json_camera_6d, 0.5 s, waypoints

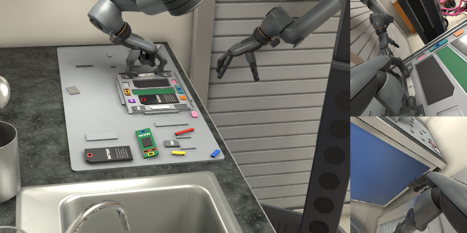R 205 -134 1900, -5 88 48, -99 -12 11, 96, tips 17 -13 122, 29 106 123, 6 107 125, -18 107 121. L -86 -124 1717, 3 87 49, -93 20 -29, 27, tips 18 -17 108, 27 -76 109, 6 -45 64, -14 -43 56. Camera 1546, 5 -88 -48
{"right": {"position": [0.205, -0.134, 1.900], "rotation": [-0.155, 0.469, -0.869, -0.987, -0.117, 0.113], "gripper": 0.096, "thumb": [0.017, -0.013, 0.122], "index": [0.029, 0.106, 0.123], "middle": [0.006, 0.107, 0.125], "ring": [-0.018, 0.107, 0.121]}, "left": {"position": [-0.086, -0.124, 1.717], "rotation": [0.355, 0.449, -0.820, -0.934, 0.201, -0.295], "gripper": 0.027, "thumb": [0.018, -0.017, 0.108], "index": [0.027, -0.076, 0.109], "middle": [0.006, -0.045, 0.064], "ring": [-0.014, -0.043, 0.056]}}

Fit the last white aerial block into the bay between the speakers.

{"right": {"position": [0.205, -0.134, 1.900], "rotation": [-0.155, 0.469, -0.869, -0.987, -0.117, 0.113], "gripper": 0.096, "thumb": [0.017, -0.013, 0.122], "index": [0.029, 0.106, 0.124], "middle": [0.006, 0.107, 0.125], "ring": [-0.018, 0.107, 0.121]}, "left": {"position": [-0.088, -0.121, 1.717], "rotation": [0.358, 0.394, -0.846, -0.934, 0.150, -0.325], "gripper": 0.011, "thumb": [0.019, -0.022, 0.108], "index": [0.026, -0.070, 0.108], "middle": [0.006, -0.045, 0.064], "ring": [-0.014, -0.043, 0.056]}}
